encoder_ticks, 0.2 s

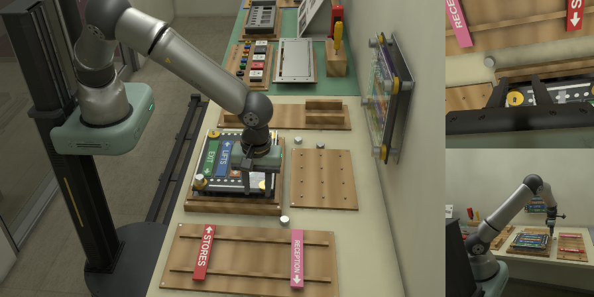R joints 56 48 37 90 -33 54 85, 531 -302 80, 0 1 -100, -100 6 0, 39. Torso joints 538. Base. Camera 608 -1093 786, -15 79 -59, 99 14 -7
2688,2598,2470,3066,1667,2661,3016,39,538,0,0,2048

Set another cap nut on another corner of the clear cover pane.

2646,2661,2466,2952,1654,2705,2988,40,538,0,0,2048
